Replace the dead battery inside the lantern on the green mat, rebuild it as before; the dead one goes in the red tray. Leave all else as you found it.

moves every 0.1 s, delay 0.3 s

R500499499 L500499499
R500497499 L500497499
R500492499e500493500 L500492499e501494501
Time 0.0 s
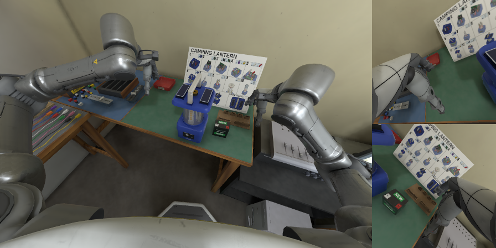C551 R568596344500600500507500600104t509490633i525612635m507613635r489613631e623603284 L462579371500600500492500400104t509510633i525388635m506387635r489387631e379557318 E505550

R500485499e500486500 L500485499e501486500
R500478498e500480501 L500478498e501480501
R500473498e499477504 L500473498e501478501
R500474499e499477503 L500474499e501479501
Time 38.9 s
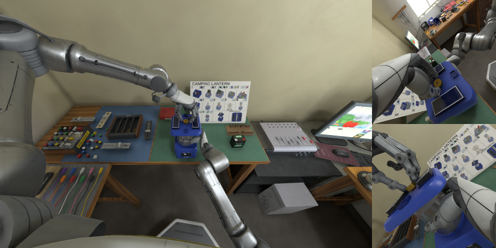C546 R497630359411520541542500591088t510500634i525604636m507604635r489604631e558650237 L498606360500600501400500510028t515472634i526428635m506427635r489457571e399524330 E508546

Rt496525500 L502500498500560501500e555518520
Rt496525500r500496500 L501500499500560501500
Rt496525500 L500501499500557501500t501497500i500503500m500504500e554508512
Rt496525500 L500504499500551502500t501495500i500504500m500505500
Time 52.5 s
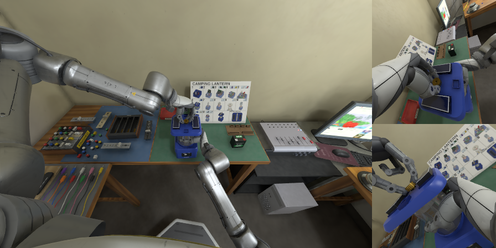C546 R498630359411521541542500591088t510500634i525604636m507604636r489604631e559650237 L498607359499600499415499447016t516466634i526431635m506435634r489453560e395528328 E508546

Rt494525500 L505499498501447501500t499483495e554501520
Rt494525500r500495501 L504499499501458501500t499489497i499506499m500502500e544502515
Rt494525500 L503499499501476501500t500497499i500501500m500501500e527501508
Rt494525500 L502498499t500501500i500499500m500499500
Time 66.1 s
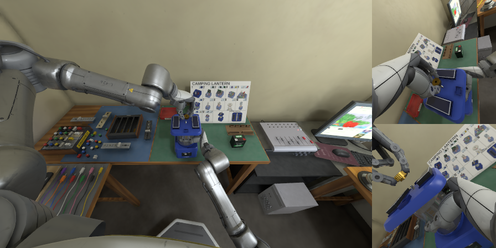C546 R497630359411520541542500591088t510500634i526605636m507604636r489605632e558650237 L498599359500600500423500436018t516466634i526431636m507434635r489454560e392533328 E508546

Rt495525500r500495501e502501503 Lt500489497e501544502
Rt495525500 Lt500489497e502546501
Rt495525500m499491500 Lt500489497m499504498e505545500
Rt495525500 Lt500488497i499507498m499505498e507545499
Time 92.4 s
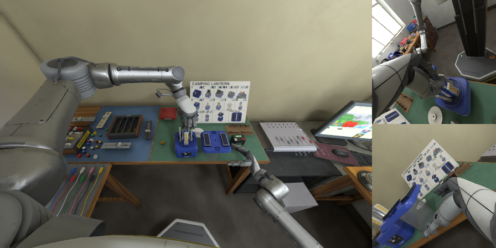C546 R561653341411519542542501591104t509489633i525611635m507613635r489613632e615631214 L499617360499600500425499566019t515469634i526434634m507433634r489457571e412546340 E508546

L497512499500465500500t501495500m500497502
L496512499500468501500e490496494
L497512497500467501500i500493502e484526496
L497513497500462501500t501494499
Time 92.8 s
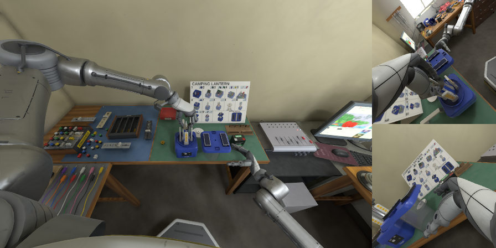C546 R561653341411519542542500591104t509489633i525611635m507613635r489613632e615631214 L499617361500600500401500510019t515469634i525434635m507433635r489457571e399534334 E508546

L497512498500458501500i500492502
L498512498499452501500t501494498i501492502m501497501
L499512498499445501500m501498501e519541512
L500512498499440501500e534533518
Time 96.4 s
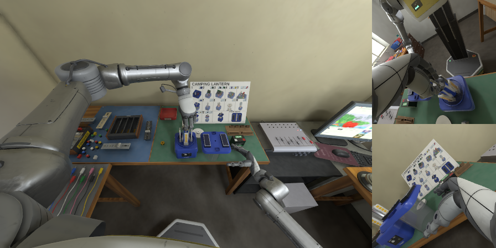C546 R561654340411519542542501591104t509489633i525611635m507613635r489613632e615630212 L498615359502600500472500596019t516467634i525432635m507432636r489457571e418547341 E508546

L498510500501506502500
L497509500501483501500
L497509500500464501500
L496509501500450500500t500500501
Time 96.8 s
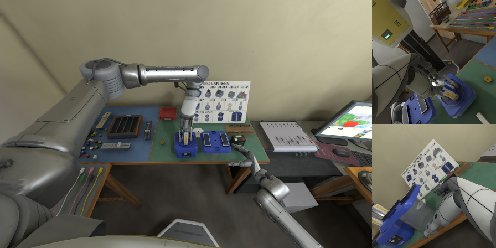C546 R560653340411519542543501591104t509489633i525611635m507613635r489613632e614631212 L498616359501600500523500597019t516467634i525432635m507432635r489457571e433548344 E508546

L496509501500443500500i501499501
L496509500500440500500m499499501e447498486
L496509500499439500500e447491482
L495509500499441499500e454484482
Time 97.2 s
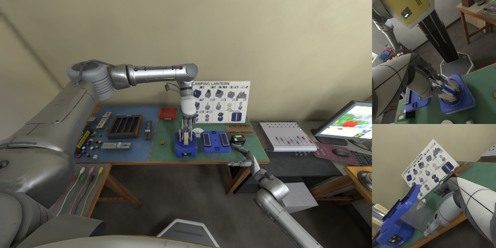C546 R561653340411519542542501591104t509489633i525611635m507613635r489613632e615631213 L498616360500600501470499596019t516467634i525432635m507432635r489457571e424549343 E508546

L495510499500444499500m500499500e462479482
L495510499500452499500
L496510498499460499500
L496510498499464500500i500499501
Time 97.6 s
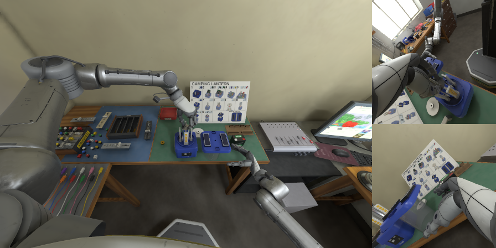C546 R561653340411519542542501591104t509489633i525611635m507613635r489613632e615631213 L498616360499600501409499541018t516467634i526432635m506432635r489457571e404543337 E508546

L497510496499464500500
L497510496500462500500
L497510496500459499500
L498510496500454499500e498545502
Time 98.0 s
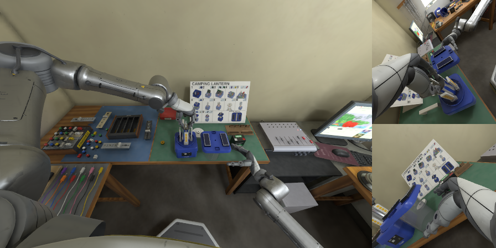C546 R561653340411519542542501591104t509489633i525611635m507613635r489613632e615631213 L498616361499600500400499491018t516466634i526432635m506431635r489457571e396535332 E508546

Re500500501 L499510497500446500500i500498500e515538510
L500510497500441500500e532533517
L501509498500439500500t500502500e544527521
L501509498500443501500t499503500e551523521
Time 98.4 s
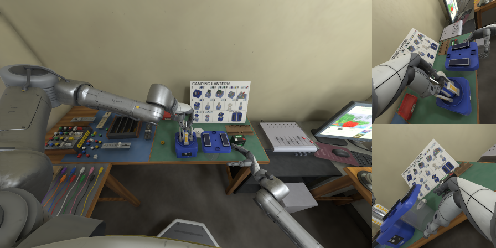C546 R561653340411520542542501591104t509489633i525611635m507613635r489613632e615631213 L498616360500600500428500430018t516466634i526432636m506431635r489457571e392547331 E508546

L501509498501448501500e551518518
L500505498501462501500e540502513
L500498498500481501500i500499501e521488507
L500494499t499503501m501500501
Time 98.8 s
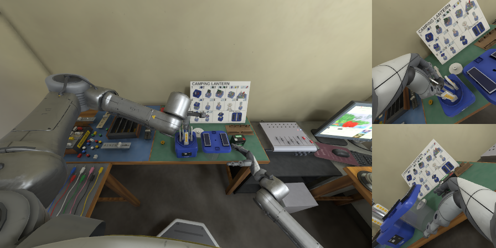C546 R561653340411519542543501591104t509489633i525611635m507613635r489613632e615631213 L498616360501600500503500400018t516466634i526432635m506432635r489457571e407556338 E508546

Lt500501501
Lt500499500i500501500
L499498498
Lm499500499
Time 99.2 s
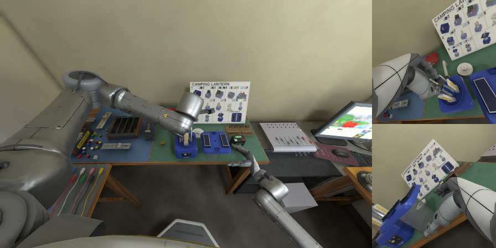C546 R561654340411519542542501591104t509489633i525611635m507613635r489613632e614631213 L498616359500600499528499404021t515469634i526431636m507431636r489457571e416555341 E508546

L499498500501509500500
L500498501500525500500
L499498501500541500500
L498499500500552499500e452489483
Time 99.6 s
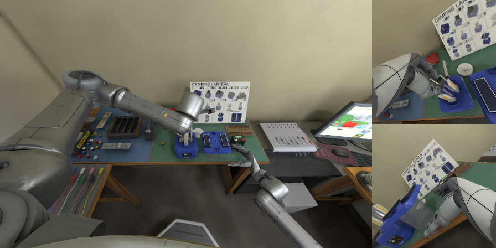C546 R561654340411519542542501591104t509489633i525611635m507613635r489613632e615631212 L498616359500600500527500404019t516467634i526431636m507432635r489457571e417555341 E508546

L497499499500558499500
L498499499500560499500
L499499500499558499500e475473485
L499498500499554499500
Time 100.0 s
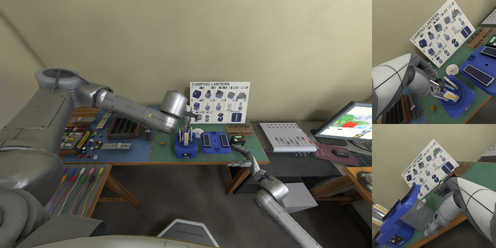C546 R561654340411519542542501591104t509489633i525611635m507613635r489613632e615631212 L498616359499600500476500403019t516467634i526431636m506432635r489457571e404552336 E508546

L500498500499549498500e509449498
L500498500500541498500
L500496502500534499500e518472504
L500497501500531500500e509509507
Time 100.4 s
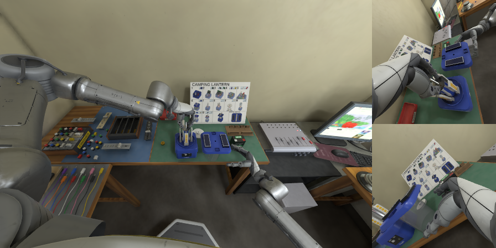C546 R561655340411520542542501591104t509489633i525611635m507613635r489613632e615631213 L498616359498600500408498460019t516467634i526431636m506432635r489457571e393541330 E508546

L500499498499535500500e504540510
L499500498499545500500
L499499499499555500500
L501498498499560500500
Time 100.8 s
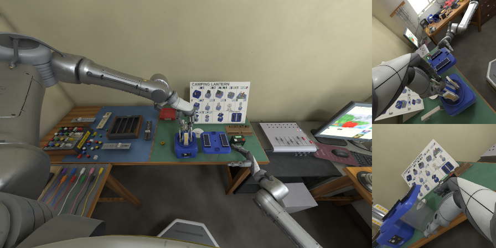C546 R561654340411519542542501591104t509489633i525611635m507613635r489613632e614631213 L498615360499600501400499509019t516467634i526431636m506432635r489457571e398530332 E508546

L502499498499561501500e555519520
L501500498499561501500
L500500498500559502500e558502513
L499502499500553502500
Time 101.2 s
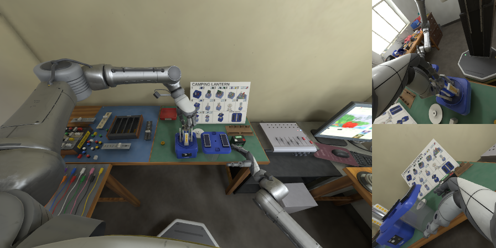C546 R561655340411520542543501590104t509489633i525611635m507613635r489613632e615631212 L498616360501600501428500570019t516467634i526431636m506432635r489457571e408546338 E508546

L499504499501542502500e538502505
L499509499500524501500e523505503
L498510500501503501500
L498509500501481501500
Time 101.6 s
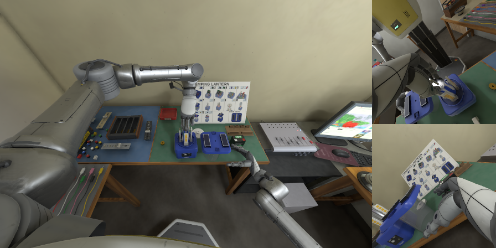C546 R561654340411519542543501591104t509489633i525611635m507613635r489613632e614631212 L498616359501600500503500600019t516467634i526431636m506432635r489457571e429549343 E508546

L498509501500463501500
L497509502500450500500i500499500
L497509501500442500500t500499500
L496509500500439500500t500499500e445500487
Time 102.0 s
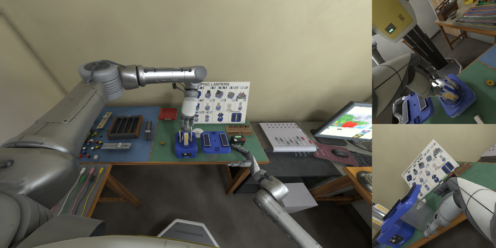C546 R561654340411519542542501591104t509489633i525611635m507613635r489613632e614631213 L498617360500600500506500600020t515468634i526433635m506432635r489457571e431549345 E508546

L496509500500439499500e446493483
L496509500500441499500e452484481
L496509500500444499500
L496509499500452499500
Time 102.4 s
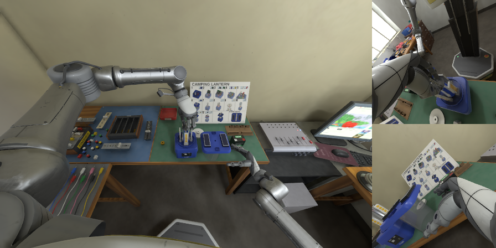C546 R561654340411519542542501591104t509489633i525611635m507613635r489613632e615631213 L498617360499600501440499580019t516467634i526432635m506432635r489457571e413549340 E508546

L497509499500459499500
L497509498500463500500
L498510497500463500500t500499501i499501501
L498510497500460499500
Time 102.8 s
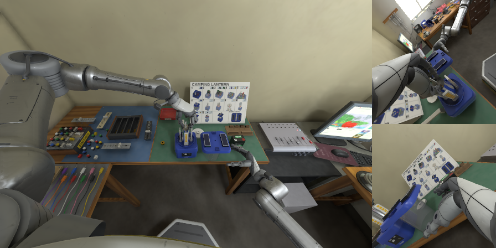C546 R561654341411519542542501591104t509489633i525611635m507613635r489613632e615631214 L498617361499600500400499508019t516467634i526431635m506432635r489457571e398540334 E508546

L498509497500457499500
L498510497500450499500e503547503
L499510497500444500500e520539511
L500510498500440500500e534532517
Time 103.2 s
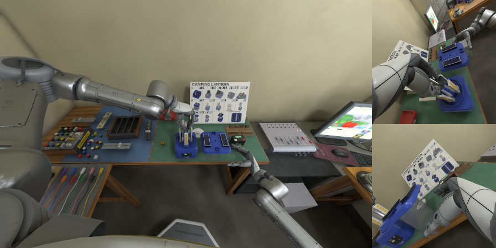C546 R561654340411519542542501591104t509489633i525611635m507613635r489613632e615631213 L498617360499600500411499455019t516467635i525432636m506432635r489457571e392542331 E508546

L501510498500439500500t500500499e548526521
L501510498501443500500i500501499e550525519
L501509498501451501500t500500499e548516516
L500503498500468501500e536495512
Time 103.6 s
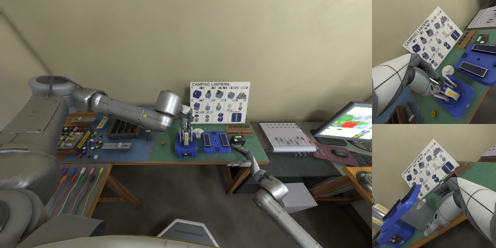C546 R561654340411519542542501591104t509489633i525611635m507613635r489613632e615631214 L498617360500600499459500409018t516466635i525431636m506432635r489457571e399555334 E508546

L500496498500486501500
L500494498
hold
hold
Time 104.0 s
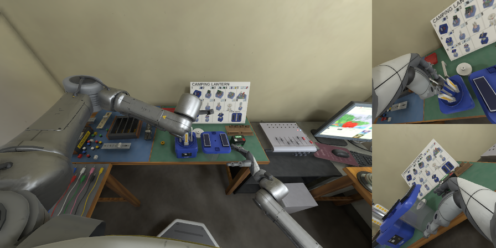C546 R561654340411519542542501591104t509489633i525611635m507613635r489613632e615631213 L498616360500600500527500404019t516467634i525432635m506432635r489457571e415558340 E508546

L499498499
hold
Li500499500
hold
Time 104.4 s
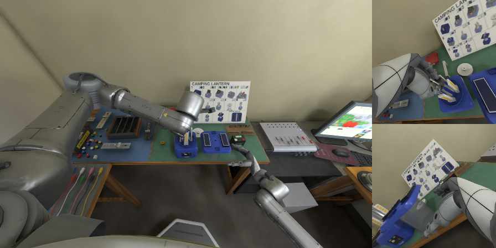C546 R561653340411519542542501591104t509489633i525611635m507613635r489613632e615631212 L498615359500600500528500404018t516467634i525432635m506432635r489457571e417556341 E508546

L498500500
hold
hold
hold
L499499500500517500500e486493496
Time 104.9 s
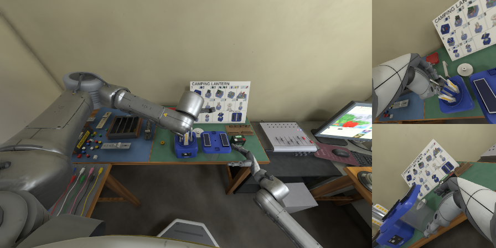C546 R561654340411519542542501591104t509489633i525611635m507613635r489613632e615631212 L498615359500600500528500404019t516467634i525432635m506432635r489457571e417556341 E508546

L499498501500535500500
L498497500500549500500
L498499499500556500500e452487481
L498499499500560499500
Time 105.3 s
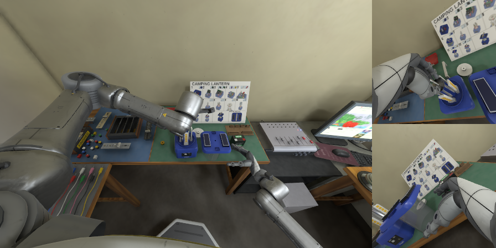C546 R561654340411519542542501591104t509489633i525611635m507613635r489613632e615631212 L498615359500600500526500403019t516467634i525432635m506432635r489457571e414555340 E508546

L499499499499560499500
L499499499499555499500e481469488
L500498500499551498500
L500498500499546498500e515449501
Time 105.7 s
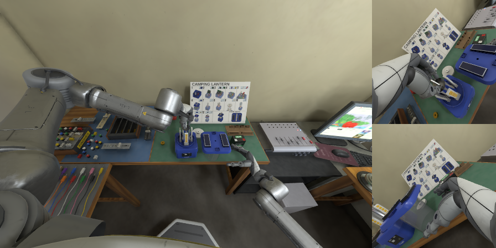C546 R561654340411519542542501591104t509489633i525611635m507613635r489613632e615631213 L498615360498600500456499410019t516467634i525431635m506432635r489457571e397550333 E508546

L500497502500539498500
L500497502501534499500e513494506
L501498499500534500500e504531508
L499499498499543500500e511548513
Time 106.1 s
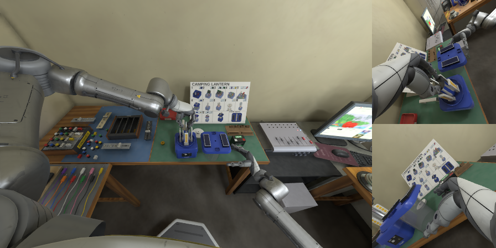C546 R561654340411519542542501591104t509489633i525611635m507613635r489613632e615631213 L498616359498600500403498475019t516467634i525431635m506432635r489457571e395534330 E508546

L499499498498553500500
L500499498498559500500
L502499498499561501500e552521521
Re501500502 L501499498500560501500
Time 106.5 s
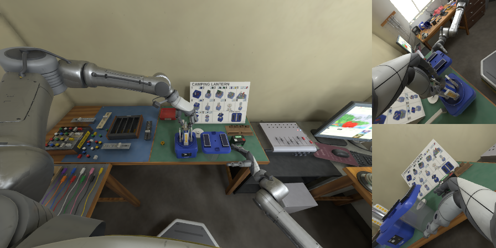C546 R561654340411520542543501591104t509489633i525611635m507613635r489613632e615631213 L498615360499600502404499528019t516467634i525431635m506432635r489457571e399540334 E508546

L501500498500560501500e559503515
L500503498499555502500e555498511
Re501500502 L500502499500547502500
L499507498500530502500
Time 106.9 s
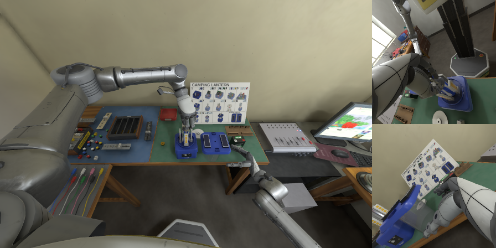C546 R561655340411519542543501591104t509489633i525611635m507613635r489613632e614631212 L498616360501600501458500591019t516467634i525431635m506432635r489457571e417551341 E508546

L498511499501510501500
L498509500501487501500t500500501e495502500
L497509500500468501500
L497508501500453500500i501499501
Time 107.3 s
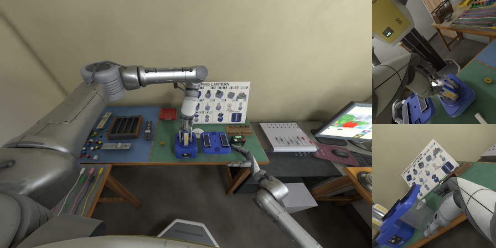C546 R560654340411519542542501591104t509489633i525611635m507613635r489613632e614631212 L498617360501600500522500598019t516467634i525432635m506432635r489457571e433550344 E508546

L497508501501444500500i501498502m501499502
L497508501501440500500
L497508501501439499500i500498502
L496509501501440499500t500498499m500499501e450490482
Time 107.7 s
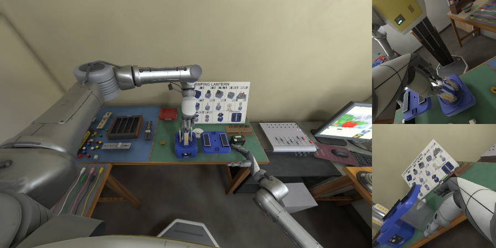C546 R561654340411519542542501591104t509489633i525611635m507613635r489613632e614631213 L498617360500600500484500599019t515468635i525433634m506432634r489457571e425550344 E508546

L496510501501441500500i500497502m500498501e458479481
L497510500500448500500
L497510500500456499500i500497501
L497510499500460500500t500501500e481502490
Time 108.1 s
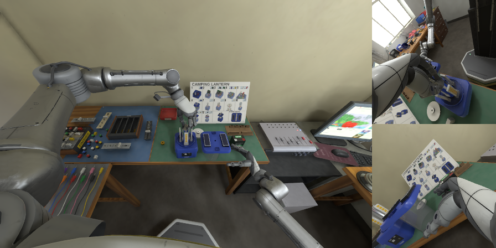C546 R561654340411519542542501591104t509489633i525611635m507613635r489613632e615631213 L498617360500600500421499562019t515468635i526434635m507433635r489457571e404547337 E508546

L497510498500459501500i500495501e481526492
Re500499501 L498510498500457501500e487540495
Re500499500 L498510498501454500500e495544498
L498510498501448500500e508543504
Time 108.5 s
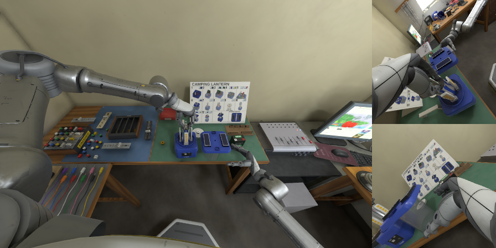C546 R561654341411519542542501591104t509489633i525611635m507613635r489613632e615631214 L498617361500600500401500489017t516466634i526434635m507432635r489457571e394540332 E508546

L499510498500443500500t500502501i500494502e523539511
L500509499500439500500e539533518
L500509499500440501500e550527521
L500509499500445501500t499503501i500494501e553521519
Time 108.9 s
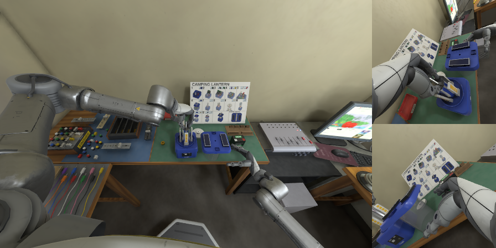C546 R561654341411519542542501591104t509489633i525611635m507613635r489613632e615631214 L498617360500600500428500430017t516466634i526433635m507432635r489457571e392554331 E508546

L500508499500454501500m500498501e547504516
L500502499500472501500e532483512
L499496499500489501500t499504501i501494501e516474507
L499495500
